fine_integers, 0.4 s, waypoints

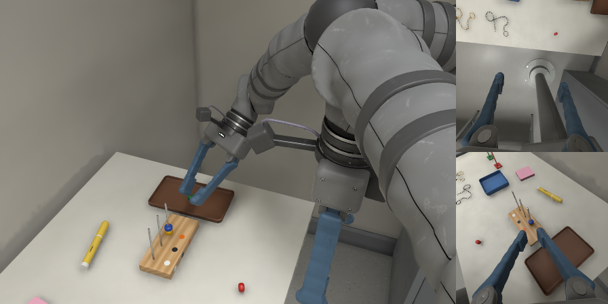R 628 -274 94, 52 49 -70, 70 -72 1, 23. L 414 38 305, 0 0 -100, -37 -93 0, 124. Camera 520 381 724, 4 -79 -62, -100 -5 0
62809,-27449,9422,-24715,-10099,-10362,2252,41435,3786,30531,30837,-5902,-10,12400

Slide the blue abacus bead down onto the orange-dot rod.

60719,-29424,14434,-24650,-10110,-10296,2252,41431,3778,30532,30844,-5904,0,12400
